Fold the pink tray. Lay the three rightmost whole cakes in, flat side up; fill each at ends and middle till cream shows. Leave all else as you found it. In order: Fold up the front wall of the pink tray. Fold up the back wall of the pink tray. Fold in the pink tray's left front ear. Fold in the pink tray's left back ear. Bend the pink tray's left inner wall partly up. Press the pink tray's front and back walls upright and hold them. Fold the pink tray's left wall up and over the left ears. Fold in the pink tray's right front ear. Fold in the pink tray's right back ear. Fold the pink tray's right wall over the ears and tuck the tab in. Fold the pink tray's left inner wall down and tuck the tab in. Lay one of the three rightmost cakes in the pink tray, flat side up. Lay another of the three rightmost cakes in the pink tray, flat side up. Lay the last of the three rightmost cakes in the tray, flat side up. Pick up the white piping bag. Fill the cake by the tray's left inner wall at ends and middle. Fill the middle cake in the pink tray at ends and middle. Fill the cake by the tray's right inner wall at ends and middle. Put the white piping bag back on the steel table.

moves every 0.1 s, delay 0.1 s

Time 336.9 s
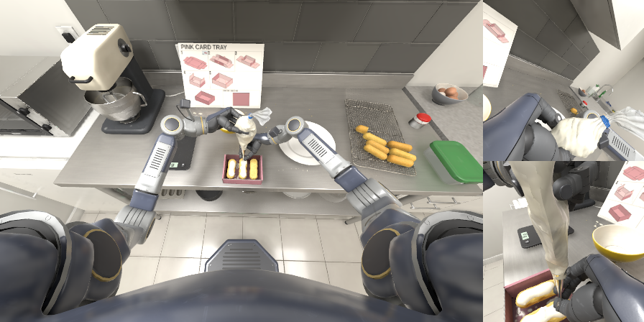C558 R506641345454577455429500571002t515538625i524555625m506555625r490540565l479539559e591605286 L508598347591519464462504407006t514475625i523455624m507453625r490458559l479459553e427620273 E500558

R500489499 L500489498t502491498r500500501
R502486499 L502486498
R505483498 L506483498
R511486498 L512486498
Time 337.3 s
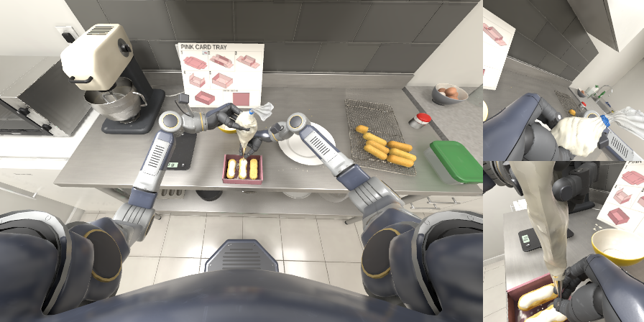C558 R507636345454577455429500571002t515538625i524555625m506555625r490540565l479539559e592604286 L509593347591519464462504407006t514474625i524453625m506453626r490458560l478459554e427619274 E500558

R518493498e509496496 L518493498e500495509
R522499498e509497494 L521499498
R521500498e508499494 L521500498
R516502499 L516502498l500500501
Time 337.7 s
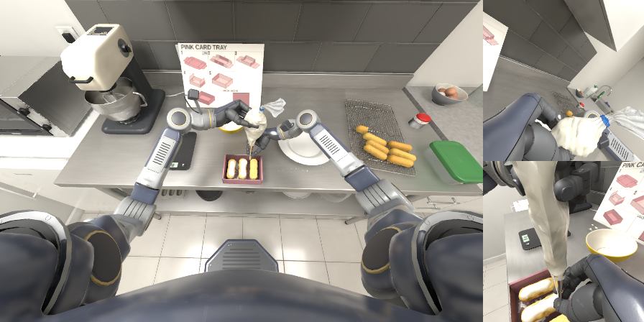C558 R514633344454577455430500571002t515538625i524555625m506555625r490540565l479539559e596603284 L517591347591519463462504408006t514474625i524453625m506453626r490458560l478459554e427617278 E500558

R509505499 L509505499
R503508499 L503508499
R500509498 L500509499
R499509498 L499509499
